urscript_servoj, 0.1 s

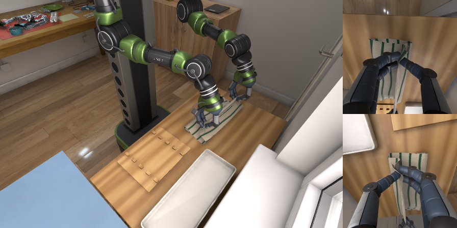R joints -14 -2 94 -12 -54 -161, 509 -130 76, 0 0 -100, -100 2 0, 0, tips 0 -6 143, 12 6 145, -12 7 145. L joints -17 0 91 -12 -53 -160, 513 110 66, -1 0 -100, 100 -2 -1, 0, tips 0 7 143, 12 -7 145, -12 -7 145. Torso joints 718. Base. Camera 733 -570 626, -47 51 -72, 72 69 2
servoj([-0.2521, -0.0343, 1.6471, -0.2129, -0.9451, -2.8014]) # right
rq_move(255) # right
set_thumb([0.000, -0.006, 0.143]) # right
set_index([0.012, 0.006, 0.145]) # right
set_middle([-0.012, 0.007, 0.145]) # right
servoj([-0.2910, -0.0050, 1.5861, -0.2143, -0.9181, -2.7994]) # left
rq_move(255) # left
set_thumb([0.000, 0.007, 0.143]) # left
set_index([0.012, -0.007, 0.145]) # left
set_middle([-0.012, -0.007, 0.145]) # left
set_torso([0.718])
set_base([0.000, 0.000, 0.0000])

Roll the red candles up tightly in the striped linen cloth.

servoj([-0.2701, -0.0992, 1.6966, -0.2100, -0.9888, -2.7901]) # right
set_thumb([0.000, -0.003, 0.142]) # right
set_index([0.012, 0.004, 0.144]) # right
set_middle([-0.012, 0.003, 0.144]) # right
servoj([-0.3062, -0.0571, 1.6319, -0.2052, -0.9627, -2.7917]) # left
set_thumb([0.000, 0.003, 0.142]) # left
set_index([0.012, -0.004, 0.144]) # left
set_middle([-0.012, -0.004, 0.144]) # left
set_base([0.000, 0.000, 0.0001])
